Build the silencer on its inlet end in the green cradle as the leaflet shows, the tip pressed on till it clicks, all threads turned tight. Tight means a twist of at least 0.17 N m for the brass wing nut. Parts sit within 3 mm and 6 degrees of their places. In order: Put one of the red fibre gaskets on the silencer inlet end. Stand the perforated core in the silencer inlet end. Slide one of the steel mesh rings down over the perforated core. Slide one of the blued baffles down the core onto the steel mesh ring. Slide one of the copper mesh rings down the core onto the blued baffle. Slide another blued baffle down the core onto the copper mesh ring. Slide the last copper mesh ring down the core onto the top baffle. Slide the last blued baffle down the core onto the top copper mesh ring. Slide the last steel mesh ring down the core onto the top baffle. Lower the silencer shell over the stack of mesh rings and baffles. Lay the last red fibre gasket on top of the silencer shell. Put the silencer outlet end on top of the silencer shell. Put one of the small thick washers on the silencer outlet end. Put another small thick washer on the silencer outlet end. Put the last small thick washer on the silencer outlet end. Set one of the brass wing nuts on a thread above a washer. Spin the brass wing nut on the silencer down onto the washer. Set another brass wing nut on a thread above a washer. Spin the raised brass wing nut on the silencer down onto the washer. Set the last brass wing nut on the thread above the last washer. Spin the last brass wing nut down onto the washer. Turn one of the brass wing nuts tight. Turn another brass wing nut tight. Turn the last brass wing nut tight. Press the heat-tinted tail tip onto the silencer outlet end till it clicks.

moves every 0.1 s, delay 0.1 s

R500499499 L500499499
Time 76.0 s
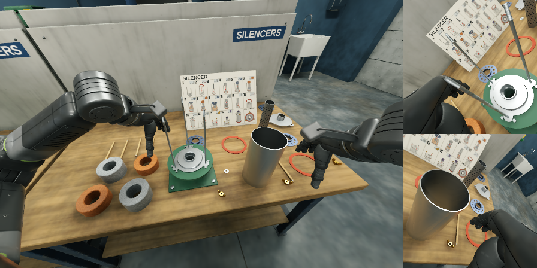C540 R568581313500600500524501597096t515488623i521606624m504606625r487607622l472604602e625559248 L462576337500600500476500403096t515512623i521394624m504394625r487393622l472396602e386561298 E514530

R504495501501501501500 L499495502500499499500
R509488504501502503500 L497489507500498497500
R517478509502504505500 L496481514500496495500
R523471513503506507500 L494475520500494493500
R528465516504508508500 L493469525500493491500
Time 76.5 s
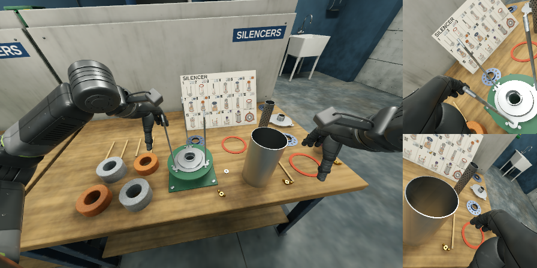C540 R574574316493600502529500596096t515488623i521606624m504606625r487607622l472604602e626557246 L461570343507600500481501402096t515512623i521394624m504394625r487393622l472396602e387560298 E514530

R532461518505508509500 L491464529500492489500
R533459519505508510500 L491462531500491489500
R533459518505509510500 L491462531499491489500
R533458518505509510500 L491462531499491488500
R533458519505509510500 L490462531500491488500
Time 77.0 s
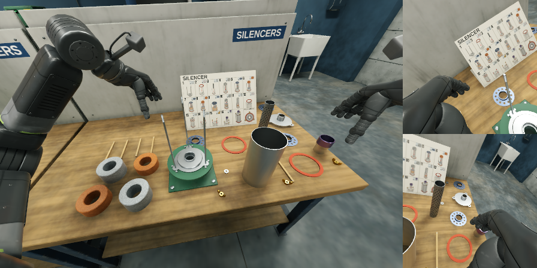C540 R590553327477596513544499590096t515488623i521606624m504606625r487607622l472604602e627552244 L457551359527596500497501400096t515512623i521394624m504394625r487393622l472396602e392555303 E514530

R531460518505508509500 L491465529501491490500
R528465515504508508500 L492470525500492491500
R522472512504506507500 L494475519500494493500
R516479509503505505500 L495481514501495495500
R510487505502503503500 L497488507501497497500
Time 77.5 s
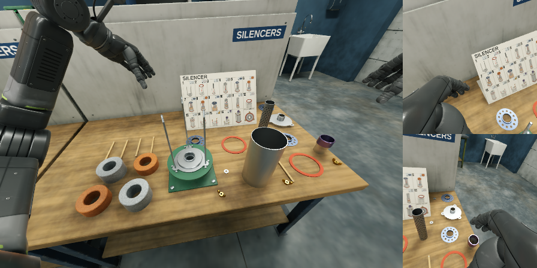C540 R603536335465591522555500584096t515488623i521606624m504606625r487607622l472604602e624547248 L454536372541591504509500400096t515512623i521394624m504394625r487393622l472396602e398549307 E514530

R504493501
L499498500
Le499499499
L500499499
hold
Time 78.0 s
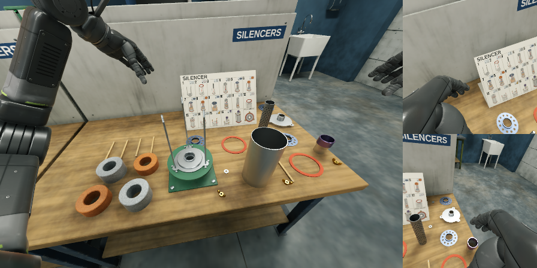C540 R604535336465590524555500583096t515488623i521606624m504606625r487607622l472604602e624546249 L453535373542591504510500401096t515512623i521394624m504394625r487393622l472396602e398549307 E514530

hold
hold
hold
R500498498 L499498498
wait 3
B500499500
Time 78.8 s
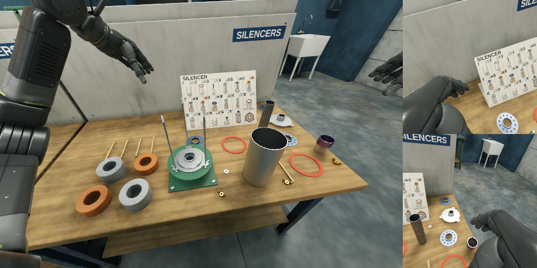C540 R605535336465591524556500583096t515488623i521606624m504606625r487607622l472604602e624546249 L453535373542591505510500401096t515512623i521394624m504394625r487393622l472396602e398548307 E514530

B501493503
B502483507
R502500499 B504471512
L506498498500500500500 B506460515
B508451519
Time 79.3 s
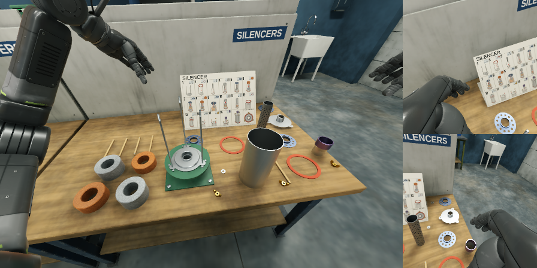C540 R605535336465591524556500583096t515488623i521606624m504606625r487607622l472604602e624546248 L454535373542591505510500401096t515512623i521394624m504394625r487393622l472396602e398548308 E514530

B509444522
B509439524
B509437524
L499498498 B510437524
B510439524
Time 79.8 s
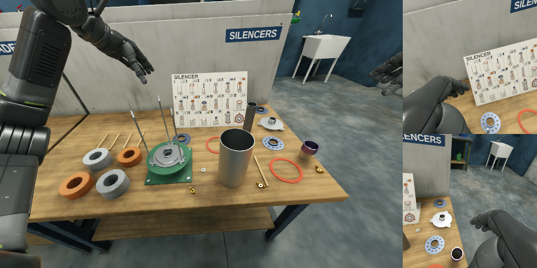C540 R604535336465590524556500583096t515488623i521606624m504606625r487607622l472604602e621546248 L453535373542591504510500401096t515512623i521394624m504394625r487393622l472396602e395549308 E514530

B509444523
B507452519
B506459516
B504469512
B502481508
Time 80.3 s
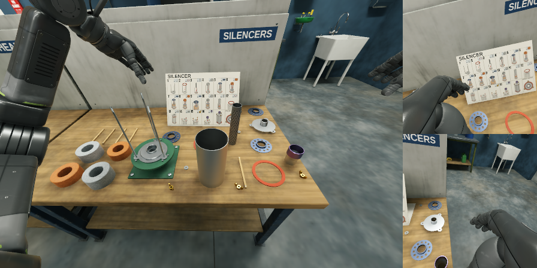C540 R604535336464590524555500583096t515488623i521606624m504606625r487607622l472604602e623546249 L453535373542591505511500401096t515512623i521394624m504394625r487393622l472396602e396549307 E514530

B501491503
B500493503
B499485506
B498472511
B498460515
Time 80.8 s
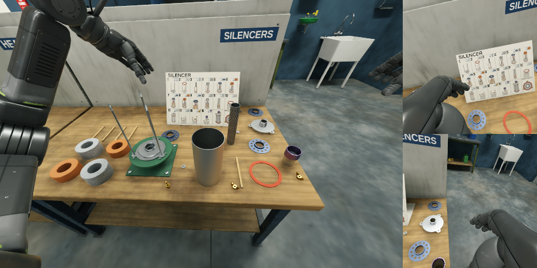C540 R605534335465591523555500583096t515488623i521606624m504606625r487607622l472604602e626546248 L454535373543590504511500401096t515512623i521394624m504394625r487393622l472396602e400549306 E514530

B498451519
B498445521
B498440523
B498437524
B498437525
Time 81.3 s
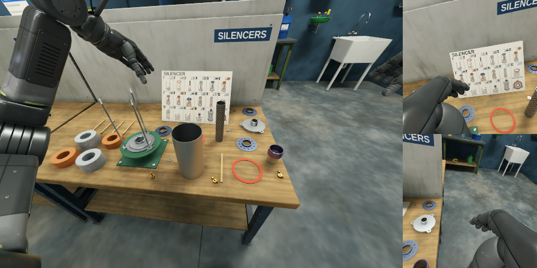C540 R604535336465591524555500583096t515488623i521606624m504606625r487607622l472604602e624546249 L453535373542591504510500401096t515512623i521394624m504394625r487393622l472396602e398549307 E514530

B498439524
B498443522
B498450519
B498459516
B498469512
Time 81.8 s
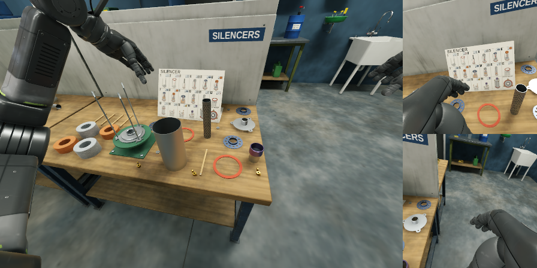C540 R604535336464590524556500583096t515488623i521606624m504606625r487607622l472604602e621546249 L453535373542591505510500401096t515512623i521394624m504394625r487393622l472396602e395549308 E514530

B499479508
B499491503
hold
hold
hold
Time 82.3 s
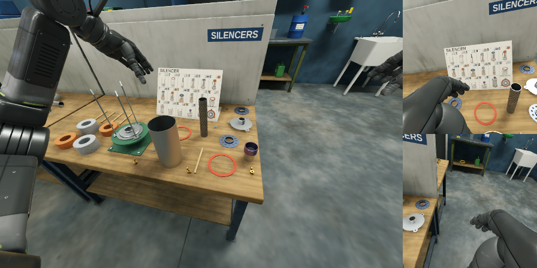C540 R604535336465591524555500583096t515488623i521606624m504606625r487607622l472604602e624546249 L453535373542591504511500401096t515512623i521394624m504394625r487393622l472396602e398549307 E514530

hold
hold
hold
hold
hold
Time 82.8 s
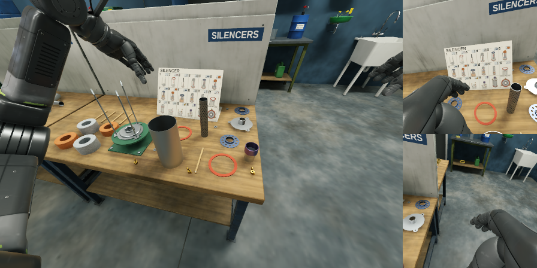C540 R604535336465590524556500583096t515488623i521606624m504606625r487607622l472604602e624546249 L453535373542591504510500401096t515512623i521394624m504394625r487393622l472396602e398549307 E514530

hold
Li498500500m500512501r500507501l500501501
Li496500500m500543488r500533498l501518507
Li495500500m501558464r501561474l505549500
Lm502542455r502554453l507562474
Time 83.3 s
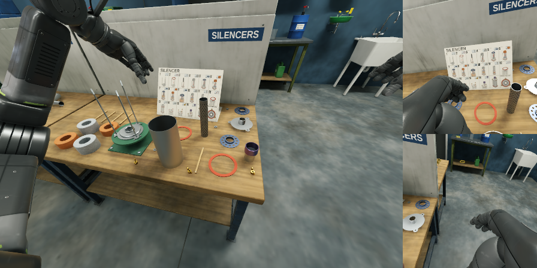C540 R604535336465591524556500583096t515488623i521606624m504606625r487607622l472604602e624546249 L453535373542591504510500401087t515512623i518395624m504426620r488417621l473408608e398549307 E514530

Li498500500m502518467r499528453l505541454
Lm501504486r500507473l502515462
Lm500502493r501501489l500500481
Lr501500496
L502501498t500495501i500505501m500500497r501499497l501499497
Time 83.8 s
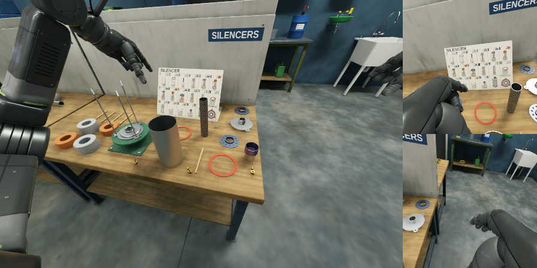C540 R604535336465591524556500583096t515488623i521606624m504606625r487607622l472604602e624546249 L453535373542591504511500401072t515512623i515395624m506456576r489461568l478461562e398549307 E514530

L505504496501502501500t500490502i500510502
L509509493501504502500t500488501i500512501
L513513491501505503500t500489499i500513495
L517517489502506504500t500490494i500511491
L521520487503507504500t499489488i500511484
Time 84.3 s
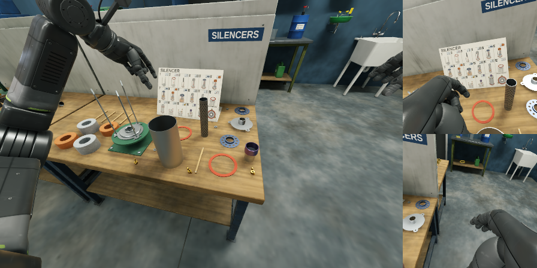C540 R604535336465591524556500583096t515488623i521606624m504606625r487607622l472604602e624546249 L458540370539592504505502400048t515497624i515412623m506456574r490460566l479461560e397551307 E514530

L524523485502508504500t501489484i501511487
L526525484502509505500t501490487i501510492
L526526484503510505500t501488493i501510498
L526527483503510505500t501490498i501505500
L525526483503509505500t501492500i501505500
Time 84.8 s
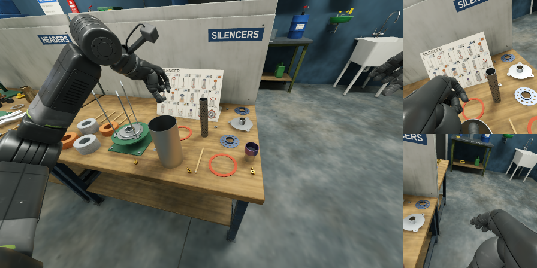C540 R604535336465591524556500583096t515488623i521606624m504606625r487607622l472604602e624546249 L472554362531595503487507401019t517477606i517430608m506456574r490460566l479461560e398559307 E514530

L526525484503509505500t500502500i501502499l500500499
L526526484502509505500t500496498i501509496m500500497r500500498l500500498
L525528484502509505500t500502500i500502500m500501500r500501500l500501500e506509503
L524528485503509505500t500497500m500500501r500500501l500500501
L523529485503508505500t500497499i500502500m500500501r500500501l500500501
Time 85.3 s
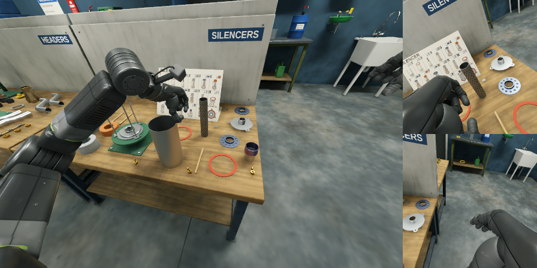C540 R604535336465590524556500583096t515488623i521606624m504606625r487607622l472604602e624546249 L483567355523597503472510404013t517475606i518436607m506457573r490460565l479461559e400563308 E514530

L522529486502508504500t501488496i502511495m500500497r500499498l500500498
L521531486502507504500t501500500i500499500m500499500r500499500l500500499
L519531487502507504500t500502502m500500501r500500501
L518532488502507504500i499493503l500500501
L518534488502507504500m500500501
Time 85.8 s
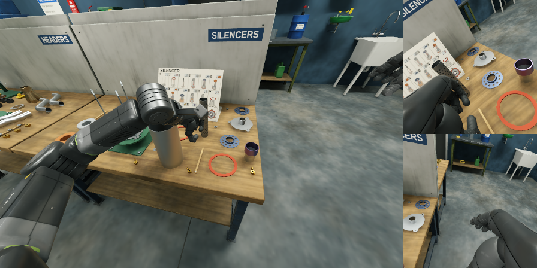C540 R604535336465590524556500583096t515488623i521606624m504606625r487607622l472604602e624546249 L494584348515599505459511409010t517471606i518435607m506456574r490460566l478461559e404570310 E514530

L517534489502506503500t500501500
L515534490502505503500
L514535490502505503500e507514499
L514535490502506503500
L514533491501505502500
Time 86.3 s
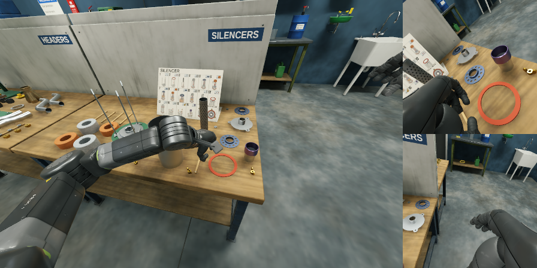C540 R604535336465590524556500583096t515488623i521606624m504606625r487607622l472604602e624546249 L503604342509599507448511415012t517472606i518434608m506456574r490460566l478461559e410580310 E514530

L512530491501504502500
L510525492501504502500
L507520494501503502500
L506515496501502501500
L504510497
